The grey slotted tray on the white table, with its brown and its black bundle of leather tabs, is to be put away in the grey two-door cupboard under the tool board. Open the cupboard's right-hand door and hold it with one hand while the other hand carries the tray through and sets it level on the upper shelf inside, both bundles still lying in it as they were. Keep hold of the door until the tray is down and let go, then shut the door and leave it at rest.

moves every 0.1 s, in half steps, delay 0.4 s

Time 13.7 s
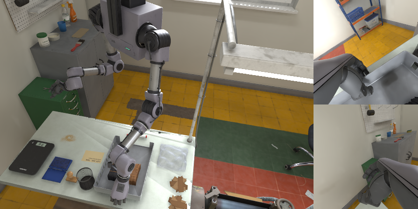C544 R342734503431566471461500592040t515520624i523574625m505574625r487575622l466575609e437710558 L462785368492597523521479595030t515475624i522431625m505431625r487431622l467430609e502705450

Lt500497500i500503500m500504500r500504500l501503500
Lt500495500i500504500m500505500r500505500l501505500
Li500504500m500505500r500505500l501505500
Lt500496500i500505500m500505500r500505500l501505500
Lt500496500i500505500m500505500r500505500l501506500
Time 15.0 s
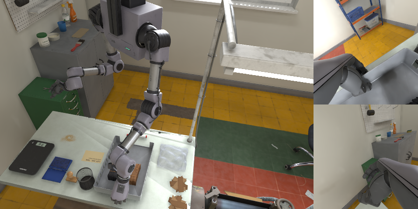C544 R342734503431566471461500592040t515520624i523574625m505574625r487575622l466575609e437710558 L462787368492597523521480596009t515466624i521442625m505443626r488443622l470443610e502705450

Lt503472487i499513493m500507495
Lt505462478i499518489m500510493r501506497
Lt505464479r501508496
L499498498502500499500t506464480i498519491m500512495l500501499
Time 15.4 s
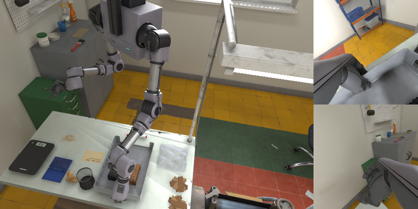C544 R342734503431566471461500592040t515520624i523574625m505574625r487575622l466575609e437710558 L462787368492597522521480596001t515463625i521447626m505447626r489448622l471448610e502705450

L499498498504500499500m500512494
L499496496508502497500
L499496496512504498500m500511494
L499494496514504497500
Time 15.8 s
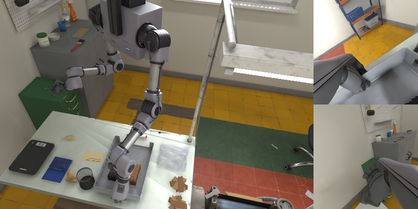C544 R342734503431566471461500592040t515520624i523574625m505574625r487575622l466575609e437710558 L462787368492597522522480596000t515460623i521448624m505448625r489449622l471450610e502705450

L499492496516506497500
L496486495518506496500
L498478494520506495500
L499462496515506495500
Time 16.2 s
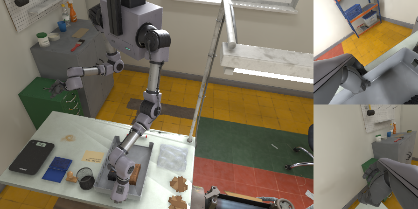C544 R342734503431566471461500592040t515520624i523574625m505574625r487575622l466575609e437710558 L462787368494596527523475594000t515461624i521448625m505448625r489449622l472451609e500704447

L501444497
L502434499
L501426497
L499426498508500499500i498522488m500514492
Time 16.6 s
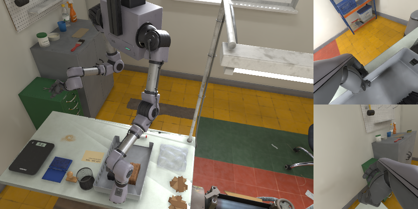C544 R342734503431566471461500592040t515520624i523574625m505574625r487575622l466575609e437710558 L461784368498593538526464590000t515461624i521447625m505447625r489450622l472451609e498701442

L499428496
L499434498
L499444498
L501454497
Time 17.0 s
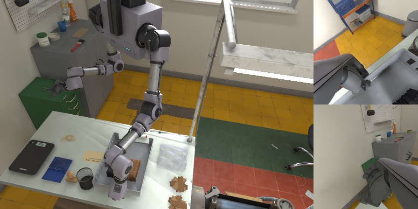C544 R342734503431566471461500592040t515520624i523574625m505574625r487575622l466575609e437710558 L462772368499592539527463589000t516460623i521446626m505446626r489450622l472451609e502702443

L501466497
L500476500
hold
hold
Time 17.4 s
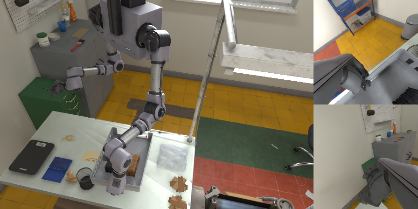C544 R342734503431566471461500592040t515520624i523574625m505574625r487575622l466575609e437710558 L462759368499592539527463589000t516460623i521446625m505446626r489450622l472451609e506702443

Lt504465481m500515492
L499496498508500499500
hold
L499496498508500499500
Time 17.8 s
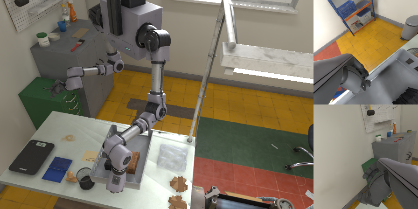C544 R342734503431566471461500592040t515520624i523574625m505574625r487575622l466575609e437710558 L462754368499592539527462588000t516460623i521446625m505446626r489450622l472451609e507702442

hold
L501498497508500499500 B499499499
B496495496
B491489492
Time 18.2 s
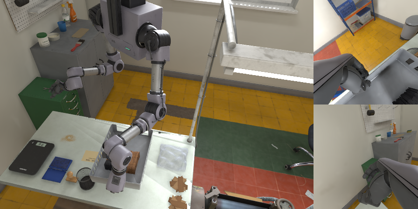C544 R342734503431566471461500592040t515520624i523574625m505574625r487575622l466575609e437710558 L462754368499592540527461588000t516460623i521446625m505446626r489450622l472451609e507702442

L497498503508500497500 B487484487
B482478482
B478473477
B474468473
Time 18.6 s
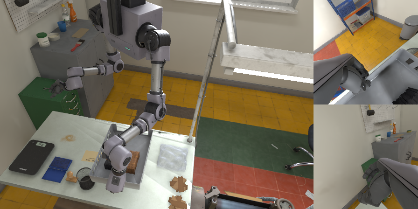C544 R342734504431566471462500592040t515520624i523574625m505574625r487575622l466575609e437710559 L461754368499591541528461588000t516460623i521446625m505446626r489450622l472451609e507701442

L501498502508498499500 B470463469
B466459467
B463456464
Lt504466482m500516491 B460453461
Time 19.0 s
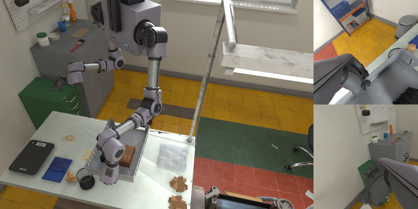C544 R340734518430566474465500594040t515519624i523574625m505574625r487575622l466575609e437710571 L453754378502591541531460586000t516460623i521446625m505446626r489450622l472451609e500701451

B458451458
B456448455
B453445453
B452444453
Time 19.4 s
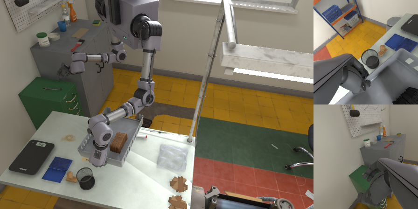C544 R336734556427566482476500597040t515519624i523574625m505574625r487575622l466575609e438710596 L434754404506591542539459582000t516460623i521446625m505446626r489450622l472451609e490701470

B452444453
B451443451
B452443451
B452444452
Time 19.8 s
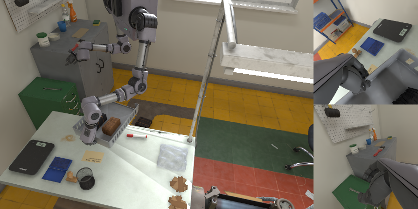C544 R338734602426566491488500599040t515520624i523574625m505574625r487575622l466575609e444710628 L415754439511591541550460577000t516460623i521446625m505446626r489450622l472451609e479701497

L500496500506500498500 B454446454
B456448456
B456449457
B459451459
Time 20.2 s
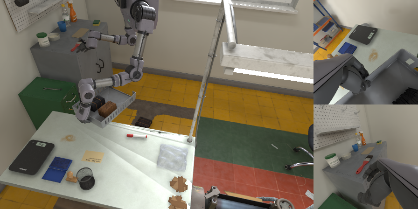C544 R346734651425566502502500600040t515520624i523574625m505574625r487575622l466575609e455710662 L400754479517591539560459569000t516460623i521446625m505446626r489450622l472451609e471701527

B462455462
B466459466
B469463469
B474468473
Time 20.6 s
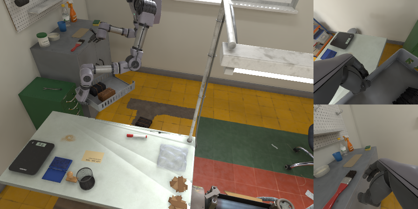C544 R360734695426566512515500599040t515520624i523574625m505574625r487575622l466575609e470710692 L391754517522591536569460560000t516460623i521446625m505446626r489450622l472451609e468701556

B478473477
B482477481
B486483486
B490488491
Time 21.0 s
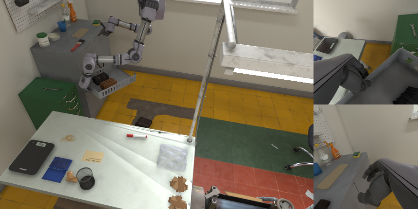C544 R376734729428566519526500597040t515520624i523574625m505574625r487575622l466575609e484710714 L388754549525591534575460553000t516460623i521446625m505446626r489450622l472451609e468701579

B495494495
hold
hold
L499496496
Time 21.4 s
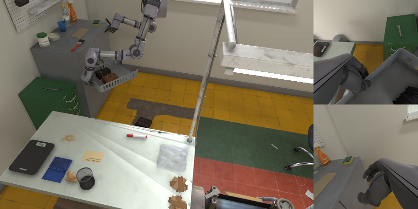C544 R385734745429566523531500595040t515520624i523574625m505574625r487575622l466575609e493710726 L387754565527591532577460549000t516460623i521446625m505446626r489450622l472451609e469701592

hold
Lt504467483m500517490
hold
hold
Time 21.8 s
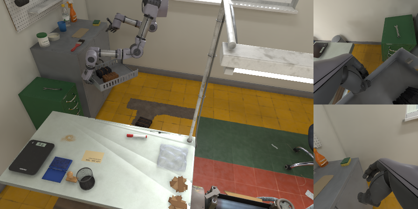C544 R387734749429566524532500595040t515520624i523574625m505574625r487575622l466575609e494710727 L387754568527591532578460548000t516460623i521446625m505446626r489450622l472451609e470701594

hold
R500504500 L499500498
R500512500e500512500 L499508498e499512498
R500522500e500524500 L498518501e499522498
R499528498e499532498 L500526500e499530498
R499534498e499534498 L497530499e497534499
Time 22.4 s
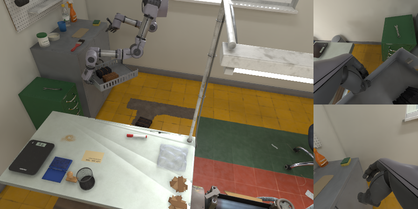C544 R387734749429566524532500595040t515520624i523574625m505574625r487575622l466575609e494710727 L387754568527591532578460548000t516460623i521446625m505446626r489450622l472451609e470701594

R497542499e500542500 L499538496e497540499
R500548500e501544502 L499546498e497544499
R500556500e501546502 L500554500e496546501
R500556500e501546502 L498552501e496544501
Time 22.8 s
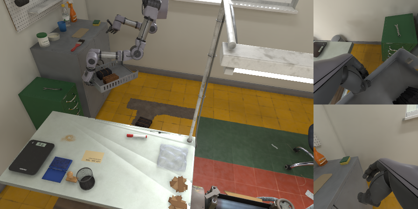C544 R387738749429566524532500595040t515520624i523574625m505574625r487575622l466575609e494714727 L387759569527591532578460548000t516460623i521446625m505446626r489450622l472451609e470706594

R498550501e501546502 L497546499e496544501
R499548498e500544500 L497542499e497544499
R499546498e500544500 L497542499e497544499
R499546498e500546500 L497542499e497544499
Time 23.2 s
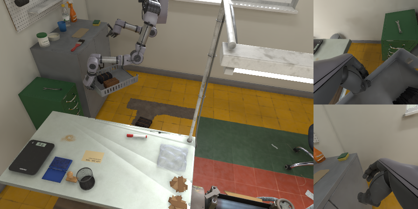C544 R387749749429566524532500595040t515520624i523574625m505574625r487575622l466575609e494724727 L387769568527591532578460548000t516460623i521446625m505446626r489450622l472451609e470715594

R500544500e500546500 L497542499e497544499
R500546500e500546500 L497542499e497544499
R500548500e500546500 L499544498e497544499
R500546500e500544500 L499542498e497544499
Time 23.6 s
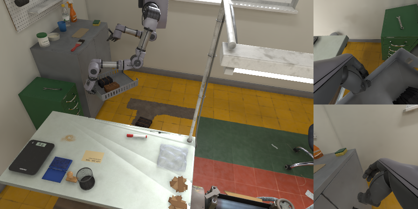C544 R387760749429566524532500595040t515520624i523574625m505574625r487575622l466575609e494734727 L387779568527591532578460548000t516460623i521446625m505446626r489450622l472451609e470725594

R497548499e500546500 L499544498e497544499
R497548499e500546500 L497544499e497544499
R499546498e500544500 L497544499t503468483m500518489e497544499
R500548500e500546500 L497544499e497544499
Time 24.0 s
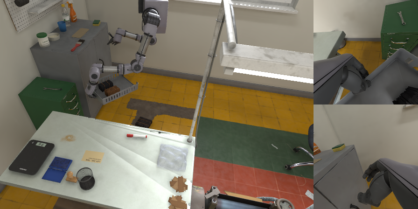C544 R387769749429566524532500595040t515520624i523574625m505574625r487575622l466575609e495744727 L387789569527591532578460548000t516460623i521446625m505446626r489451622l472451609e470735594

R500546500e500546500 L499542498e497544499
R500546500e500546500 L499542498e497544499
R499548498e500546500 L497546499e497544499
R499546498e500544500 L497542499e497544499
